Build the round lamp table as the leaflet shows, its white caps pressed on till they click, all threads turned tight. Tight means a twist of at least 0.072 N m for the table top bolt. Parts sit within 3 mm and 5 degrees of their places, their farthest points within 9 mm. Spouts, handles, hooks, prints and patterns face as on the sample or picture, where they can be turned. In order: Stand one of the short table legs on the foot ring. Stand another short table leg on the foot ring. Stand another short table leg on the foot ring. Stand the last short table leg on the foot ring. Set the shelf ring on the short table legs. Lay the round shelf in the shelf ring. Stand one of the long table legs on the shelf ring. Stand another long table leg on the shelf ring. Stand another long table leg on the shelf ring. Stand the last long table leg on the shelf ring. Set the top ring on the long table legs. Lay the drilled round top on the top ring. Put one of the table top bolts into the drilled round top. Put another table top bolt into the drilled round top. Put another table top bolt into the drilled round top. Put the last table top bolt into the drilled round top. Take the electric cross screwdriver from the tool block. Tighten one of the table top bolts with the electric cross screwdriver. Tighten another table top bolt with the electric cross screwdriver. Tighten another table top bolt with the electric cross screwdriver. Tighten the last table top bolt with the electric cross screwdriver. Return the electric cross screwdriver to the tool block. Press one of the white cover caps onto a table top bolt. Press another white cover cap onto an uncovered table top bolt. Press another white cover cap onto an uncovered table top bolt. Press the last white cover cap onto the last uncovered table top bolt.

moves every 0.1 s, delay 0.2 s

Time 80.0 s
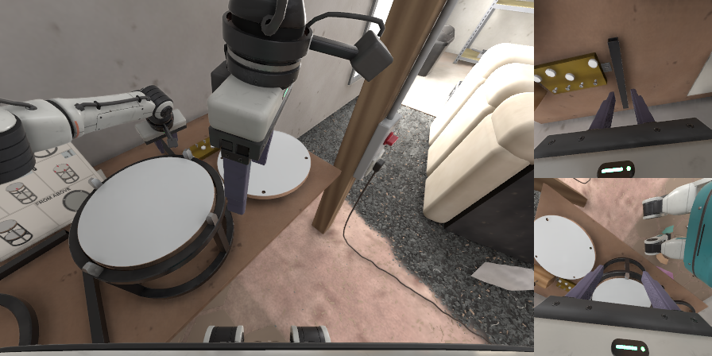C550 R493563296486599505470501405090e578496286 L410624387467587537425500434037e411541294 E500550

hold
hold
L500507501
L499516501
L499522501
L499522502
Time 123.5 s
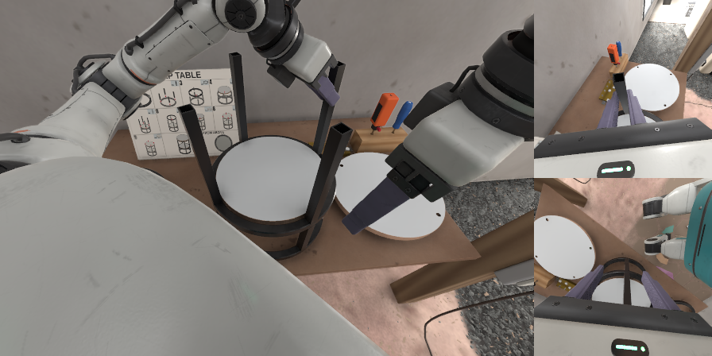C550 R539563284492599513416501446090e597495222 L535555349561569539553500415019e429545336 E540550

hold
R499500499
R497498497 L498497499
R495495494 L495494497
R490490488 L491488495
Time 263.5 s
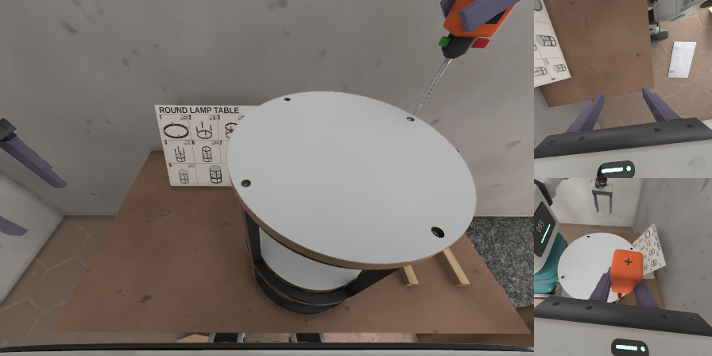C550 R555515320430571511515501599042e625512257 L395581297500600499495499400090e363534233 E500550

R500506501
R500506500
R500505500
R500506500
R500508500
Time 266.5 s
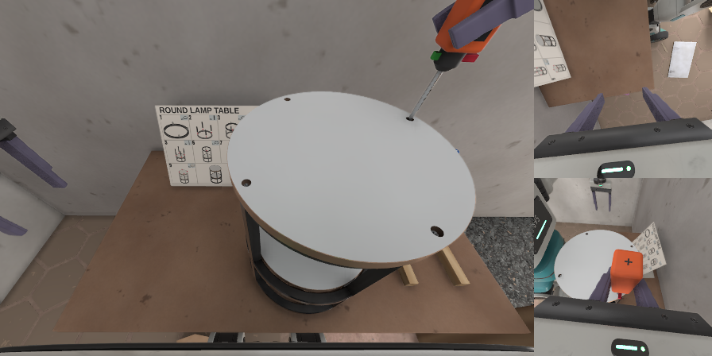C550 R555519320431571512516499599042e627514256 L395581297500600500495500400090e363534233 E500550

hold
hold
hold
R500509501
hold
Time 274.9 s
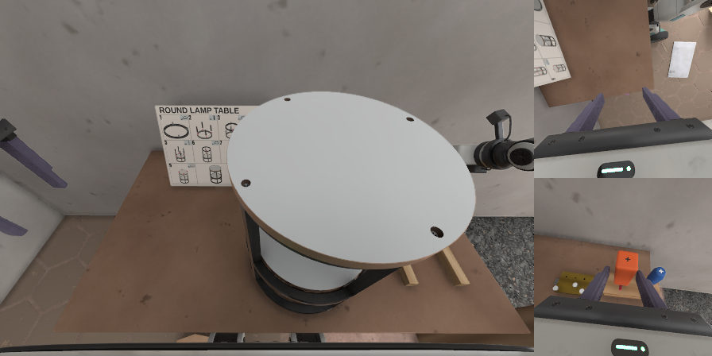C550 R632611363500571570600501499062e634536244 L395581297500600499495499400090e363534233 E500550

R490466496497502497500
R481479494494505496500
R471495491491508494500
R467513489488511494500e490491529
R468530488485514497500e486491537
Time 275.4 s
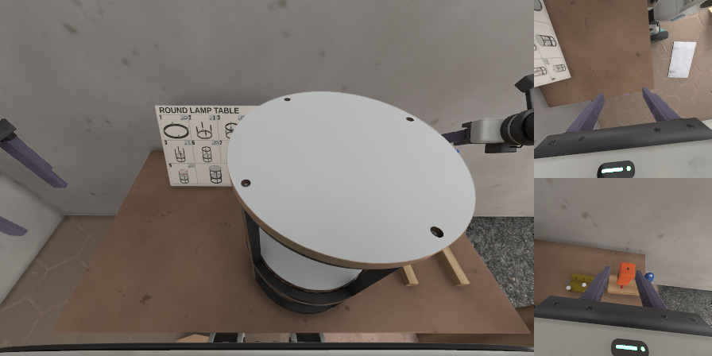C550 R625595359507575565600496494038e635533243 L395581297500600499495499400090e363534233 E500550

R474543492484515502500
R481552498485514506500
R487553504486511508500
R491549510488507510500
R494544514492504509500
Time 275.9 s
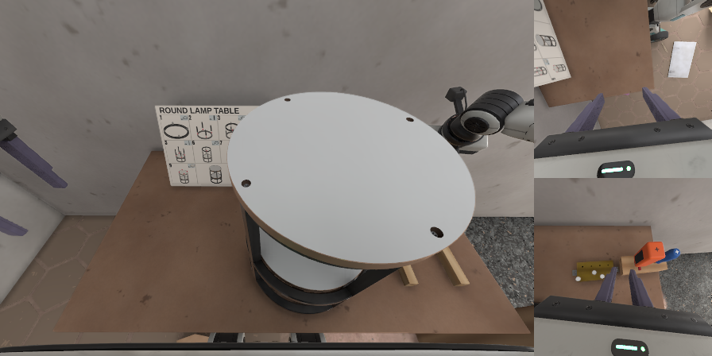C550 R611615356519590539596492472030e625534265 L395581297500600499495499400090e363534233 E500550

R496541512495501506500e480518523
R498537508497500504500e483517518
R500534505
R500529502
R500522500
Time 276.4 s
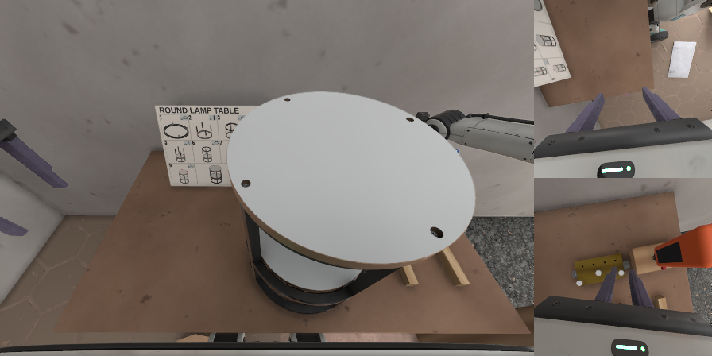C550 R609638361509596526594500467030e615544276 L395581297500600499495499400090e363534233 E500550

R500514500
R500508500
R500504500
hold
hold
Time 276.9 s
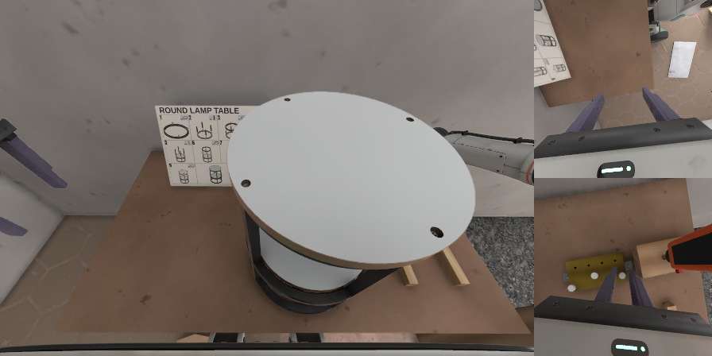C550 R609647361509596526594500467030e613548277 L395581297500600499495499400090e363534233 E500550

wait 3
R500503500
R500506500
R500508500
R500509500
R499508500
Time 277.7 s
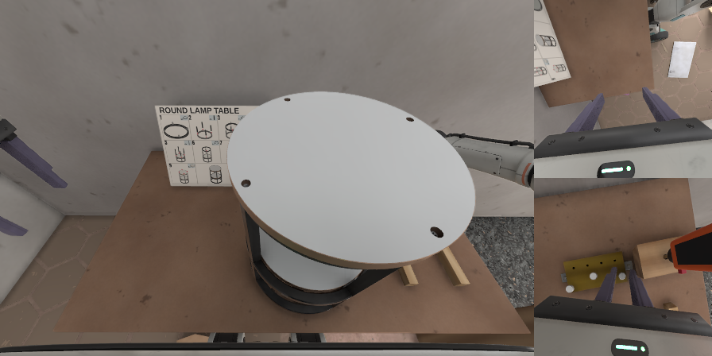C550 R609650362509596527594500467030e612550278 L395581297500600499495499400090e363534233 E500550

R499505501
hold
hold
R500500499499500500471
hold
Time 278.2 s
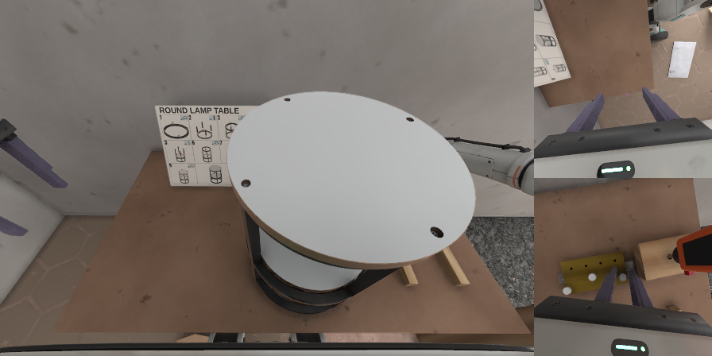C550 R609652362509596527594500467030e611551278 L395581297500600499495499400090e363534233 E500550

R500500500500500500500
hold
R501499500
R500497500
R500493500
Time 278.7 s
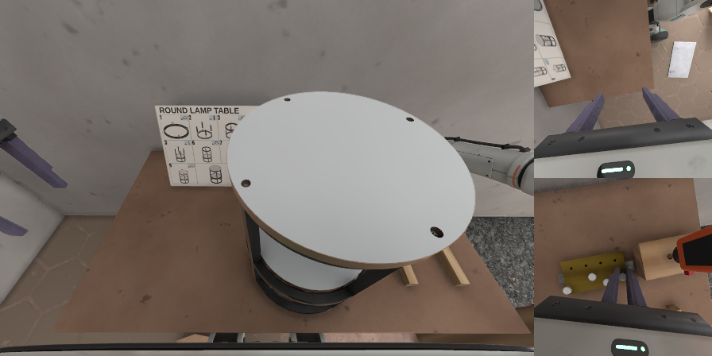C550 R609652362509596526594500467016e611551278 L395581297500600499495499400090e363534233 E500550

R500485500
R500477500
R499469500e508481497
R499463500
R496458499
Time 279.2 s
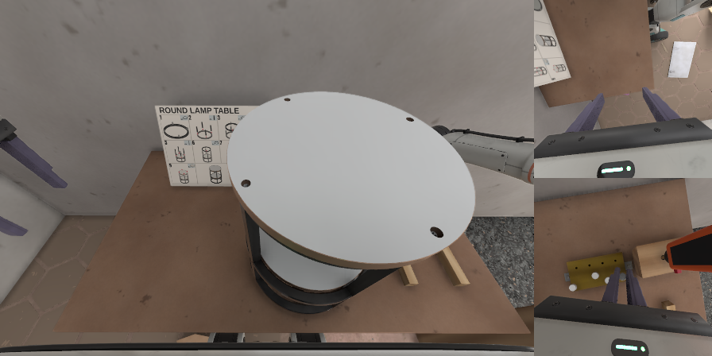C550 R609642362509596526594500467015e614545277 L395581297500600499495499400090e363534233 E500550

R493454498
R487451497499499500500
R482449496e504476495
R480449495500499500500e503476496
R478449494e502479496
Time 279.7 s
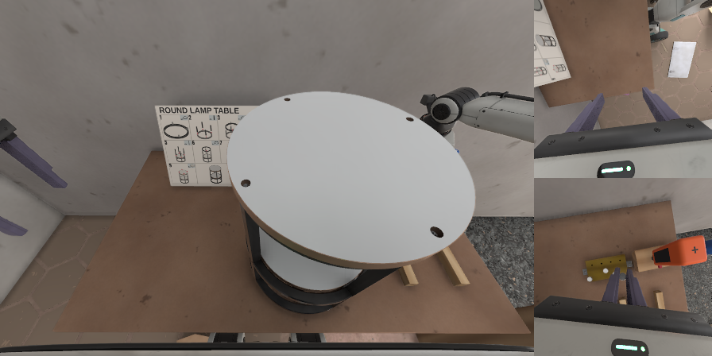C550 R603616360509596526595500468015e618533273 L395581297500600499495499400090e363534233 E500550

R476449494499499501500e499480498
R475450494499498500500e496480501
R473451494e494480502
R471452494500499500500e492481504
R469454493499498501500e490480505
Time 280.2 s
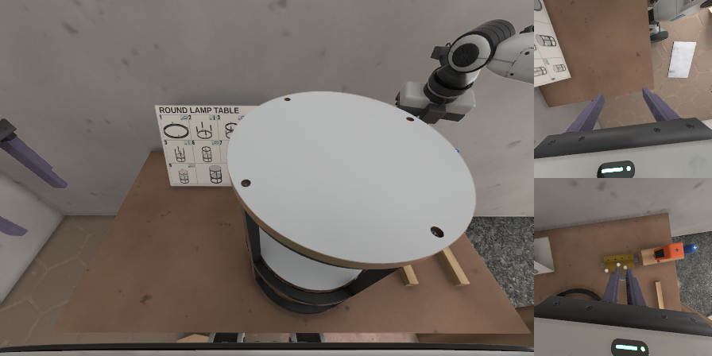C550 R590588357508596527595500470015e618522272 L395581297500600499495499400090e363534233 E500550

R466456492e488480506
R463458491500498500500e485479507
R461460491500498500500
R460462491500498500500
R459462491500498500500
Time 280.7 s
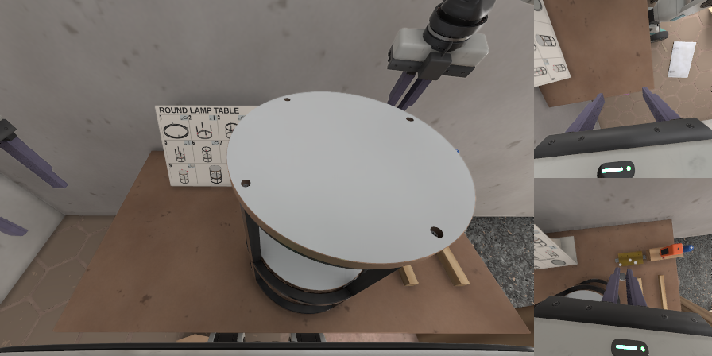C550 R571564353507596527596500474015e611511275 L395581297500600499495499400090e363534233 E500550

R459462490500498500500
R459462490500498500500e474477507
R458464490500498500500e471477506
R457465490499497500500e469479506
R455470490e467482506
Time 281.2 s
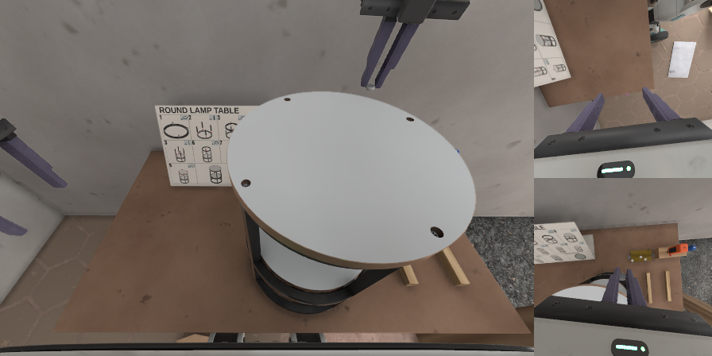C550 R548544347507596527597500477015e597499280 L395581297500600499495499400090e363534233 E500550

R453477489500498501500e467484505
R451489489501497500500e468489505
R451500489500497500500e469494507
R456512490500498501500e475499507
R464519492500498501500
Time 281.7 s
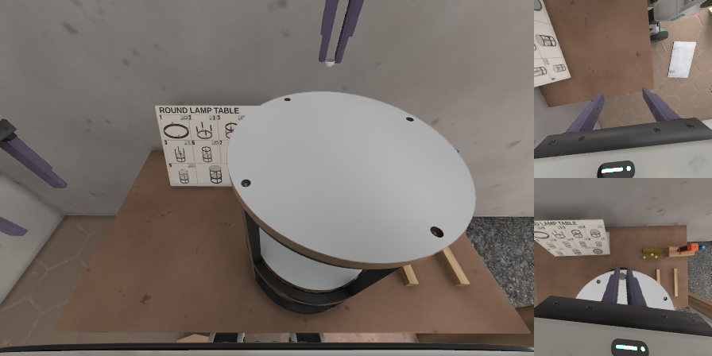C550 R523534341505596527598499482015e579492283 L395581297500600499495499400090e363534233 E500550

R476520494
R486516497
R495511499
R499506500500499500500
hold
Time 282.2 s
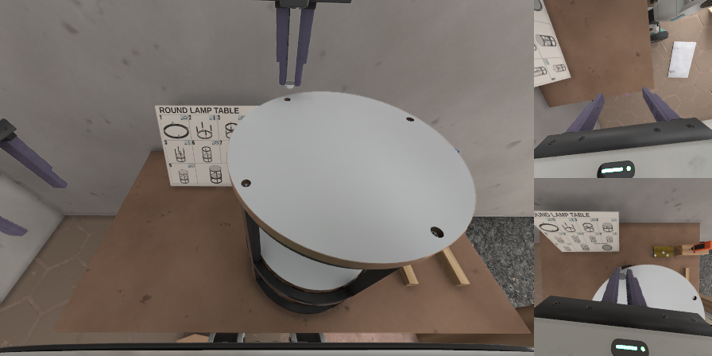C550 R511543339504596527599500484015e573494286 L395581297500600499495499400090e363534233 E500550

hold
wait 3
R500502499
R500504498
R500506498
R499507498
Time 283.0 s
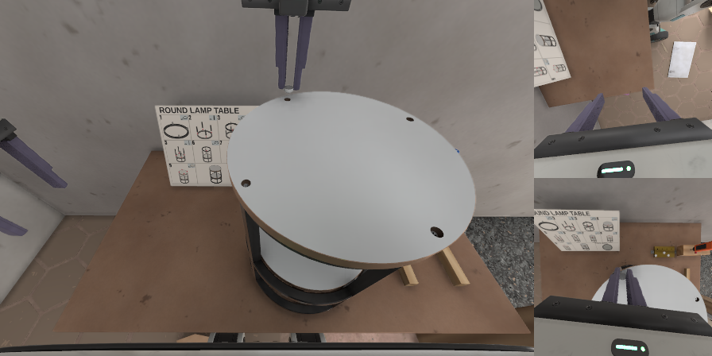C550 R511544338504596527599500484015e573495286 L395581297500600499495499400090e363534233 E500550

R499507498
R500506499
R500506500
R500506500
R500508500
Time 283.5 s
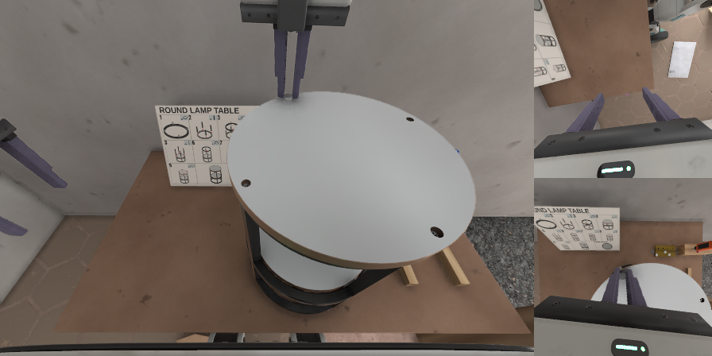C550 R510548338504596527599500484015e574496287 L395581297500600499495499400090e363534233 E500550

R500511500
R500513500
R500514500
hold
hold
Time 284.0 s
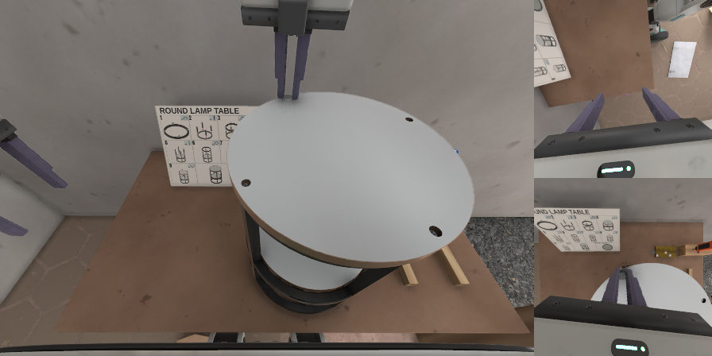C550 R510548338504596529599501484015e575496287 L395581297500600500495500400090e363534233 E500550

R500515500
R500517500
R500518500
R500518500
hold
R501518500
hold
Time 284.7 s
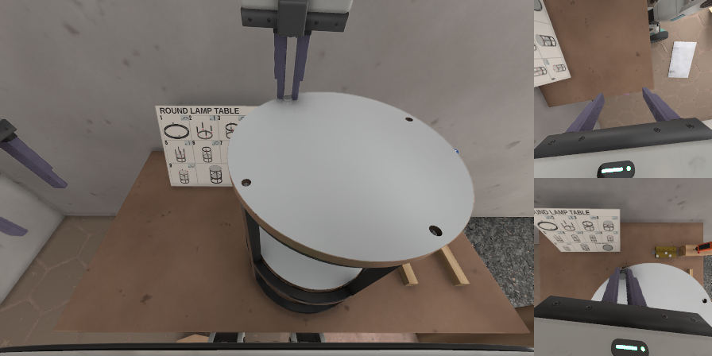C550 R510548338504596529599501484015e575496288 L395581297500600500495500400090e363534233 E500550

hold
R501510500
R501503500498500499514
R501501500
R501501500499500500500
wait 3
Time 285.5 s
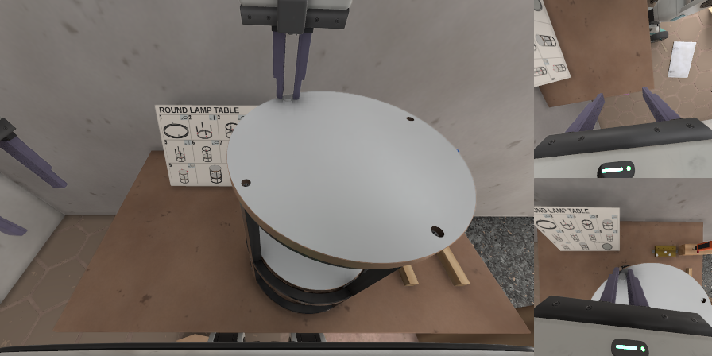C550 R511548338504596527599500484029e574496287 L395581297500600499495499400090e363534233 E500550

R500499500
R500497500
R500493500
R502487500e498491495
R506482501
R517482504
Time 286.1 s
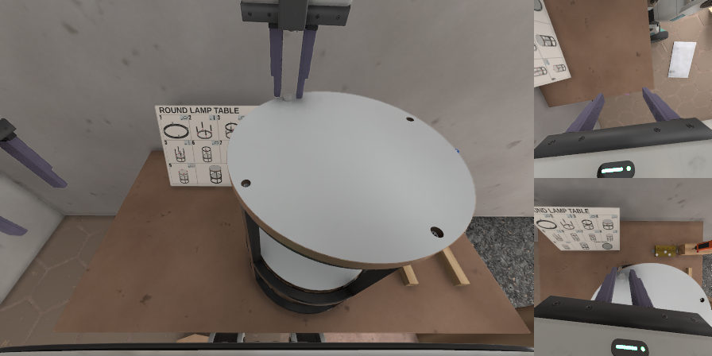C550 R511546338504596527599500484029e574495286 L395581297500600499495499400090e363534233 E500550

R529487508499501500500
R541495511499502500500
R549503513499502500500
R554507514499501500500e535510493
R555508515498501500500e533510491
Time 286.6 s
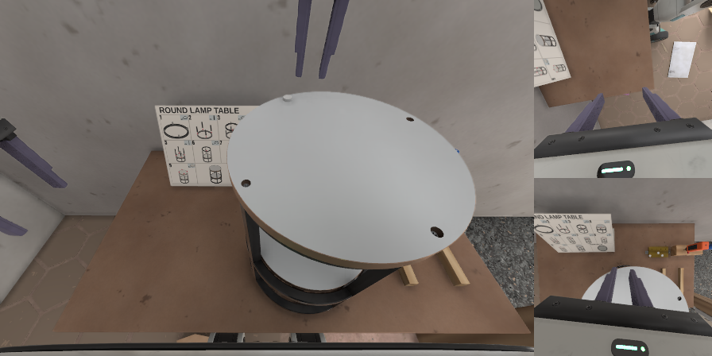C550 R525539341504596526598500482029e585495284 L395581297500600499495499400090e363534233 E500550

R555508515498502500500e529511491
R555509514499502500500e527512491
R554510514499502500500e525512490
R553512514499502500500
R552517514499502500500
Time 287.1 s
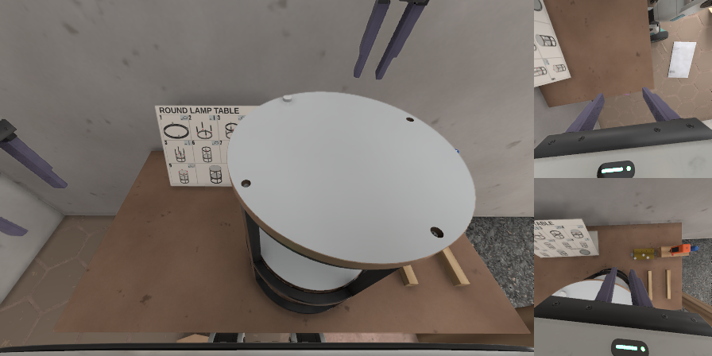C550 R555544349504597523598501480029e601502279 L395581297500600499495499400090e363534232 E500550

R550523513498502500500
R545530512498502500500
R539537510499503500500e514516496
R532543508499503500500
R526548507499502500500
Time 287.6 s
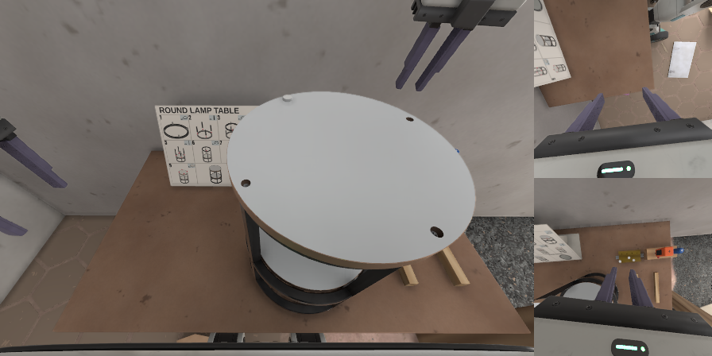C550 R582557356504598520597501476029e610511276 L395581297500600499495499400090e363534233 E500550

R519553505499502500500
R514555504
R509556503499501500500e504519501
R507556502499502500500
R506556501499502500500
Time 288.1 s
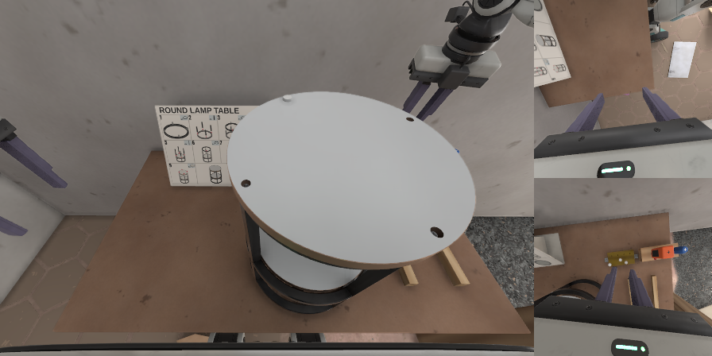C550 R594584359504598518596501473029e614523276 L395581297500600499495499400090e363534233 E500550

R507557501
R506557502499501500500
R505556501499502500500e494521507
R504556501e492520507
R505555501500501500500
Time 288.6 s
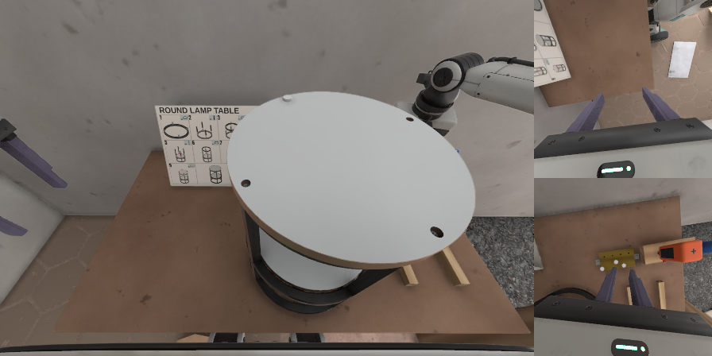C550 R597616360504599515595500470029e612535279 L395581297500600499495499400090e363534233 E500550

R504551501499501500500
R503544501
R502533501500501500500
R501523501
R500513500
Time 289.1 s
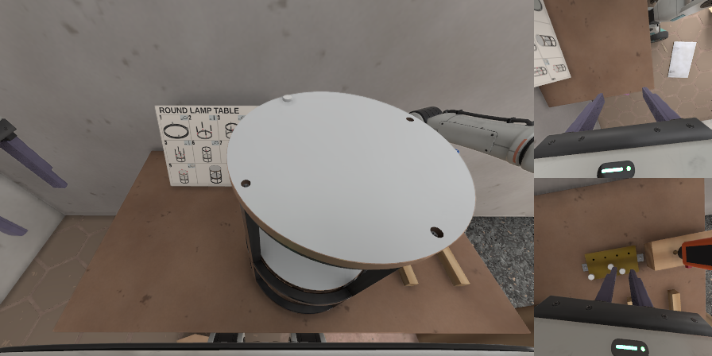C550 R599643360505599513595500468029e606548283 L395581297500600499495499400090e363534232 E500550

R500506500
hold
hold
hold
hold
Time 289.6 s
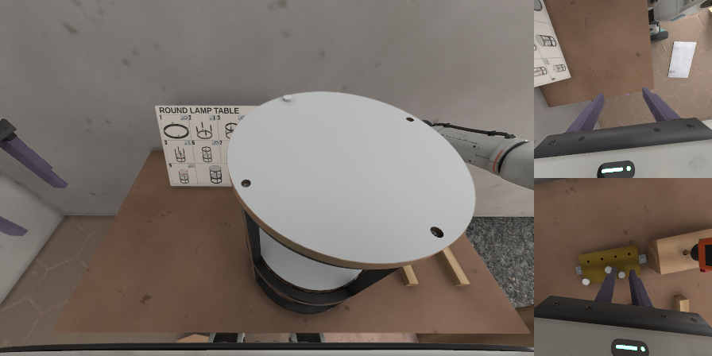C550 R599648360505599513595500467029e605551283 L395581297500600499495499400090e363534233 E500550

hold
R500503500
R499506500
R499508501
R499508501
R499507500
R500505500500500500471
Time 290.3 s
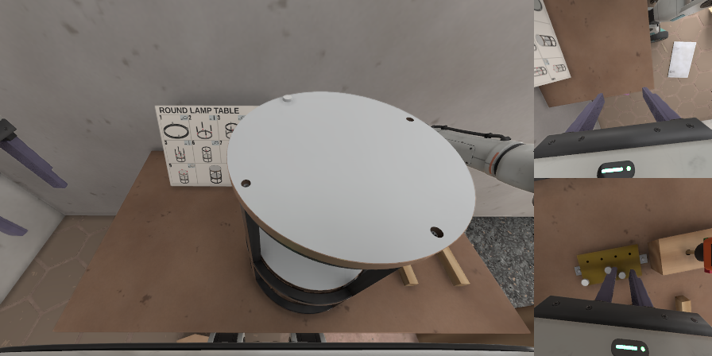C550 R599651360505599513594500467029e604553284 L395581297500600499495499400090e363534233 E500550

hold
hold
hold
hold
hold
